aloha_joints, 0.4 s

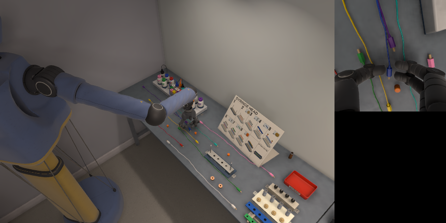R joints -4 71 -12 73 -70 -14 132, 480 -867 19, 0 1 -100, 49 -87 -1, 19, tips 0 -22 158, 15 19 159, -15 20 160. Torso joints 926. Base. Camera -709 -1126 1402, 67 24 -70, 23 -97 -10
[-0.062, 1.231, -0.207, 1.275, -1.215, -0.247, 2.309, 0.13, 0.000, -0.022, 0.158, 0.015, 0.019, 0.159, -0.015, 0.020, 0.160, 0.926, 0.000, 0.000, 0.000]

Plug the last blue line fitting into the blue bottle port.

[-0.048, 1.210, -0.221, 1.251, -1.202, -0.260, 2.288, 0.12, 0.000, -0.021, 0.158, 0.015, 0.019, 0.159, -0.015, 0.021, 0.160, 0.926, 0.000, 0.000, 0.000]
